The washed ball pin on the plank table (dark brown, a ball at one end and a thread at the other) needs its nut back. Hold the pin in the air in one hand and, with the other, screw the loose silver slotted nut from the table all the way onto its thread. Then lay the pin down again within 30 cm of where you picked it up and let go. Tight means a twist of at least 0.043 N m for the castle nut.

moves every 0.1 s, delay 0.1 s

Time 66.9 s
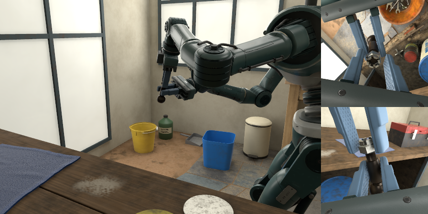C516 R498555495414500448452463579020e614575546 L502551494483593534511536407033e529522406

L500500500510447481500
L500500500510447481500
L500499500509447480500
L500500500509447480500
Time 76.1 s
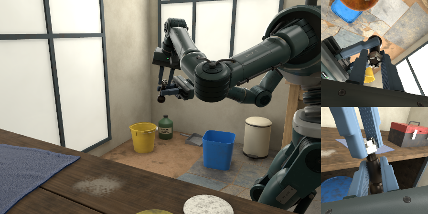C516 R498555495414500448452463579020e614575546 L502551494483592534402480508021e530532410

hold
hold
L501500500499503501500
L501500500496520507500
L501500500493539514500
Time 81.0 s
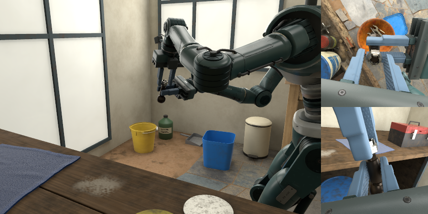C516 R498555495414500448452463579020e614575546 L502551494484593534590500543033e529526407

L500500500510447480500
L500500500509447480500
L500500500509447481500
L500499500509447481500e500501501
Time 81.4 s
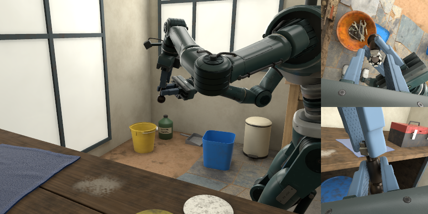C516 R498555495414500448452463579020e614575546 L502551494484592535530471591033e530528408

L500499500509446480500
L500500500509447480500
L500501500509447480500
L501500500509448480500
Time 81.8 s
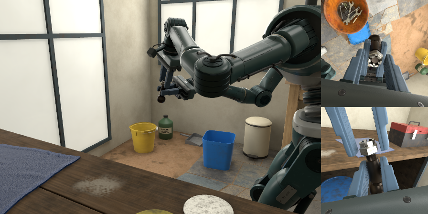C516 R498555495414500448452463579020e614575546 L502551494484592535451462578033e530529408

L500499500509448481500
L500500500508452483500
L500500500505469489500
hold
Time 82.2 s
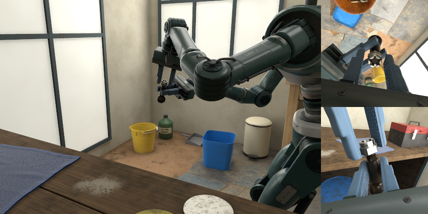C516 R498555495414500448452463579020e614575546 L502551494483592534405476518033e530531410

hold
hold
L500500500500500500467
hold
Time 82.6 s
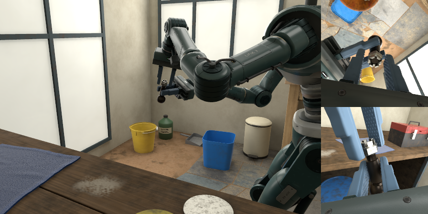C516 R498555495414500448452463579020e614575546 L502551494483593534402480508033e530532410

hold
hold
hold
hold
L501500500498511504500
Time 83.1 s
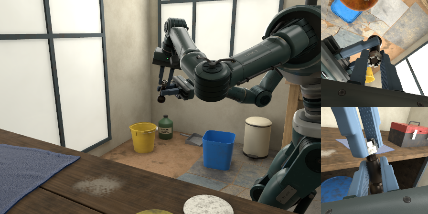C516 R498555495414500448452463579020e614575546 L502551494483592534402479508021e530532410

L501500500495531511500
L501500500492545516500
L501500500491552518500
L501500500491553519500
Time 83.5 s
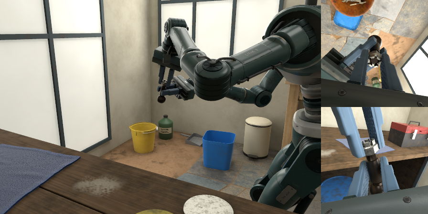C516 R498556495414500448452463579020e614575546 L502551494483592534416468544021e530530409

L501500500491553519500
L501500500491553519500
L501500500490554519500
L501500499490554519500
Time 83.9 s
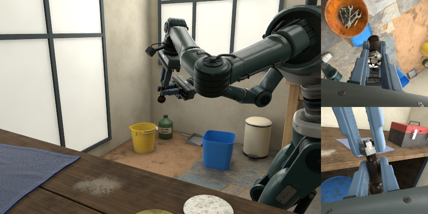C516 R498556495414500448452463579020e614575546 L502551494483592535481463591021e530528408

L501500499490554519500
L501500499491554519500
L501501499491553519500
L501501499490554519500
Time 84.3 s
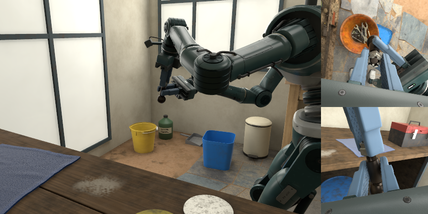C516 R498556495414500448452463579020e614575546 L502551494483592535559481579021e530527407

L501500499490554519500
L501500499490554519500
R500499501 L501501499490553519500
L501501499490553519500
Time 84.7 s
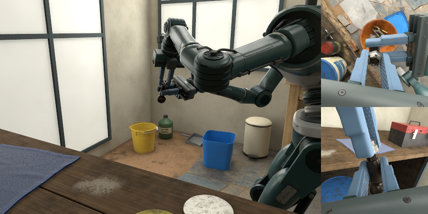C516 R498556494414500448452463579020e614575546 L502551494484592535598512515021e530525407

L501500499490553519500
L500500499490554520500
L500500499490554520500
L500500499490553520500
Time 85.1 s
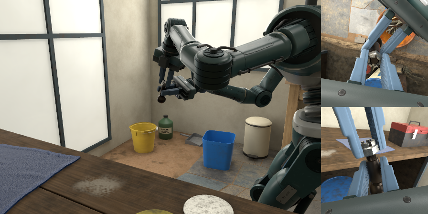C516 R498556495414500448452463579020e614575546 L502551494484592535573535441021e530524406

L500501499490553519500
L500501499490553519500e499493499
L500500499490552519500
L500500499490553520500
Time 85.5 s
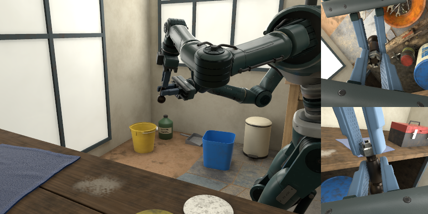C516 R498556495414500448452463579020e614575546 L502552494484592535500535406021e529522406

L500500499491552519500
L500500499493539514512
L500500500496519508500
hold
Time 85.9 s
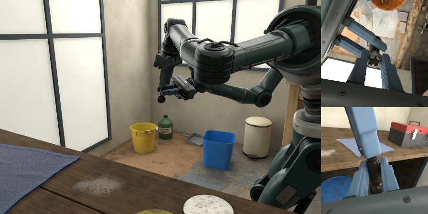C516 R498555495414500448452463579020e614575546 L502552494484593534432515428026e530521405

L501500501500501500500
L500500500502489495500
L500500500505470489500
L500499500507455484500
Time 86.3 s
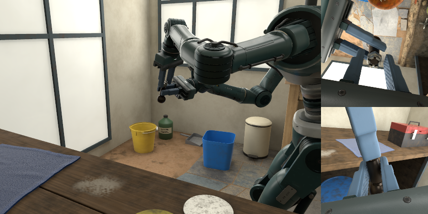C516 R498555495414500448452463579020e614575546 L502552494484593534433515427033e529521405

L500499500509448481500
L500500500510447480500
L500501500509447480500
L500500500509447480500
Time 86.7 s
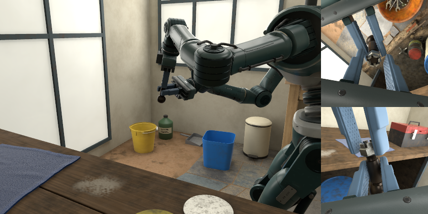C516 R498556495414500448452463579020e614575546 L502552494484593534501535406033e529522406

L501500500509447481500
L501500500509447481500
L500500500509447480500
L500500500509447480500
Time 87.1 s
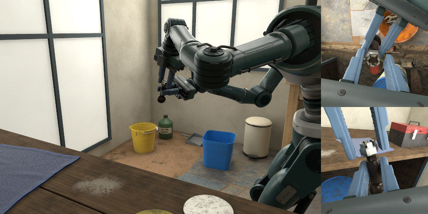C516 R498555495414500448452463579020e614575546 L502552494484593534574534442033e529523406

L500500500509447481500
L500500500509447481500
L500499500509447481500
L500499500509447480500
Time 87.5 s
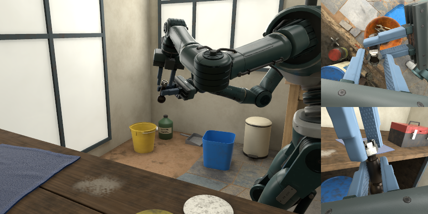C516 R498555495414500448452463579020e614575546 L502552494484593534598511516033e530525407

L500500501509447480500
L500500500509447480500e500501501
L500500500509447481500
L500500500509447481500
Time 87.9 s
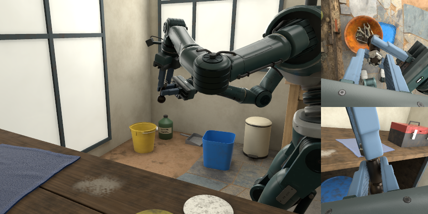C516 R498555495414500448452463579020e614575546 L502552494485593534558480579033e530527408

L501500500509447480500
L500500500509446480500
L500500500509447481500
L500500500509447481500
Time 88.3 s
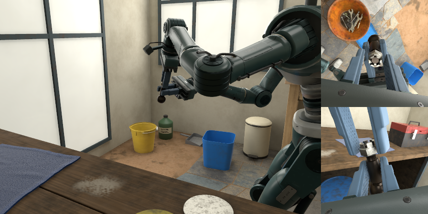C516 R498556495414500448452463579020e614575546 L502552494484593534479463591033e530528408

L500500500509447480500
L500500500509447480500
L500500500509449481500
L500500500507461485500
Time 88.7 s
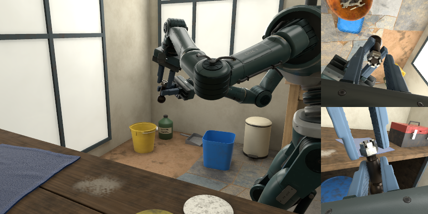C516 R498556495414500448452463579020e614575546 L502552494484592535415469543033e530531409

L500499500503480493500
L500500500
L501500500500500500500
hold
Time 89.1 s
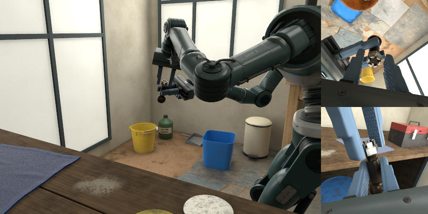C516 R498556495414500448452463579020e614575546 L502552494484593534402480507033e530532410

L500500500500500500467
hold
hold
hold
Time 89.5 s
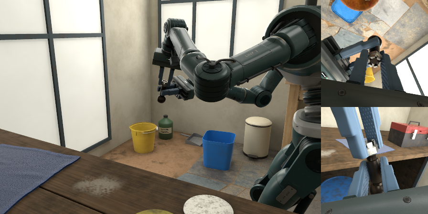C516 R498556495414500448452463579020e614575546 L502552494484593534402480508021e530532410

hold
hold
L500500500498511504500
L500500500495531511500
L500500500492546517500
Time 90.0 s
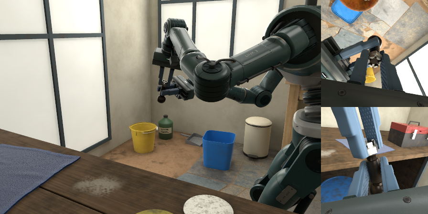C516 R498556495414500448452463579020e614575546 L502552494484593534403478513021e530532410

L501500500491551519500
L501500500491552519500
L501500500491553519500
L501500500491553519500
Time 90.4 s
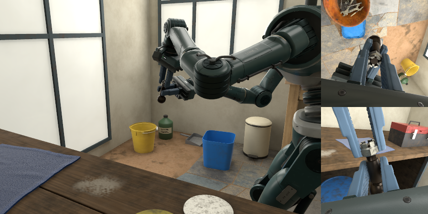C516 R498556495414500448452463579020e614575546 L502552494484592534444463574021e530529409

L501500500491554519500
L501500500491554519500
L501500500491553519500
L501501499490554519500
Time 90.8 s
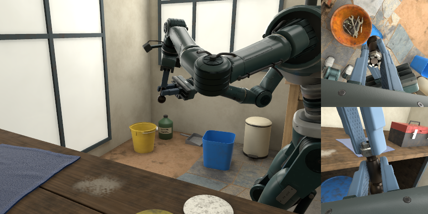C516 R498556495414500448452463579020e614575546 L502552494484592535522469592021e530528408

L501501499490554519500
L501501499491553519500
L501500499491553519500
L501500499490553519500
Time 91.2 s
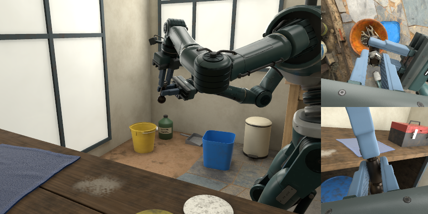C516 R498556494414500448452463579020e614575546 L502552494484592535586496550021e530526407

L500500499490552519500
L500501499490553520500
L500501499490553520500
L500500499490553520500
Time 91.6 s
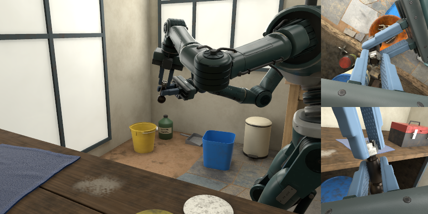C516 R498556495414500448452463579020e614575546 L502552495484592535593526475021e530525407

L500500499490553519500e499493498
L500500499490553520500
L500500499490552520500
L500501499490553520500
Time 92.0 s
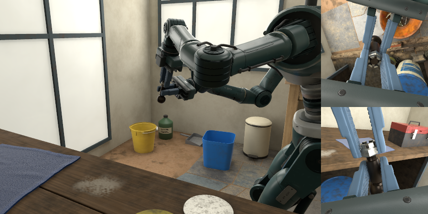C516 R498556495414500448452463579020e614575546 L502552495484592535539538416021e529522406

L499500499491553520500
L499500499491553520500
L500500499491550519500
L500500500493539515512
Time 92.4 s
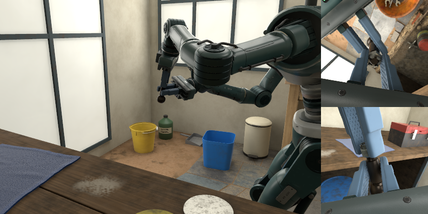C516 R498555495414500448452463579020e614575546 L502552494484592535459526412021e529521405

L500500500496519507500
L500500500499506502500
hold
L500500500502489496500
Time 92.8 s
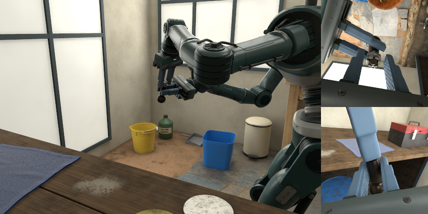C516 R498555495414500448452463579020e614575546 L502552494484593534428513431033e529521405

L500499500505469489500
L500500500507454483500
L501500500509449481500
L501500500509447480500
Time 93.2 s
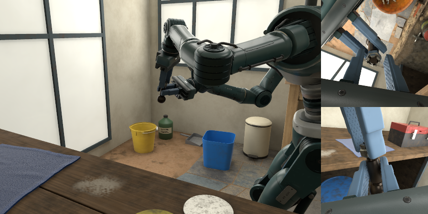C516 R498556495414500448452463579020e614575546 L502552494484593534461526412033e529521406

L500500500509447480500
L500500501509447480500
L500500500509447480500
L501500500509447480500
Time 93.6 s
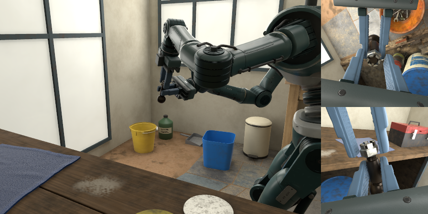C516 R498556495414500448452463579020e614575546 L502552494484593534541538417033e529523406

L500500500509447481500
L500500501509448481500
L500500500509447480500e500500501
L500500500509447480500
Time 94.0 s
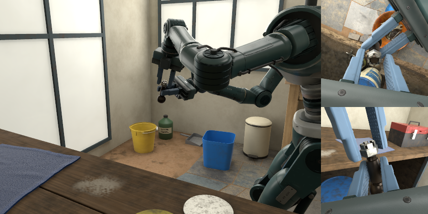C516 R498556495414500448452463579020e614575546 L502552494484592535594525476033e530525407

L500499500509447480500
L501500500509447480500
L500500500508447480500
L500500500509446480500
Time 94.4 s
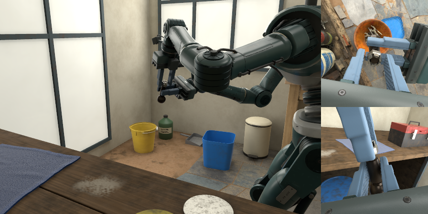C516 R498556495414500448452463579020e614575546 L502552494485592535586495551033e530525407

L500500500509446480500
L500500500509448480500
L500500500509448480500
L500500500508447480500
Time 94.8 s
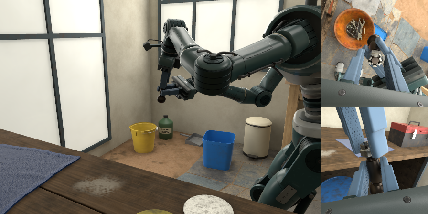C516 R498555495414500448452463579020e614575546 L502552494485592535521468593033e530527408

L501500500508447480500
L500500500509447480500
L500500500509447481500
L500500500509447480500
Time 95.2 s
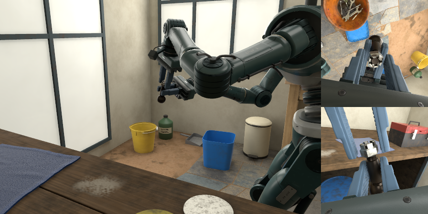C516 R498556495414500448452463579020e614575546 L502552494485592535443463573033e530529408

L501499500508448480500
L500500500506461485500
L500500500503480493500
hold
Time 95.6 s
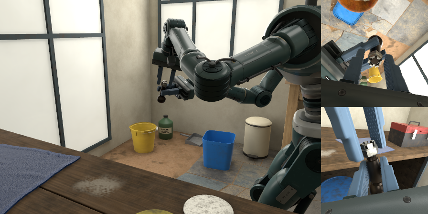C516 R498556495414500448452463579020e614575546 L502552494484593535403479513033e530532410

hold
L500500500500500500500
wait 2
L500500500500500500467
hold
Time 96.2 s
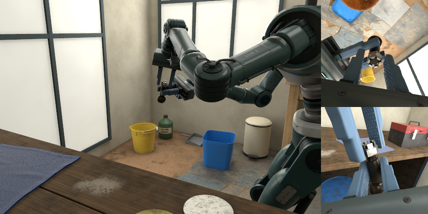C516 R498555495414500448452463579020e614575546 L502552494484592535402480508032e530532410

hold
hold
hold
hold
L500500500498511504500
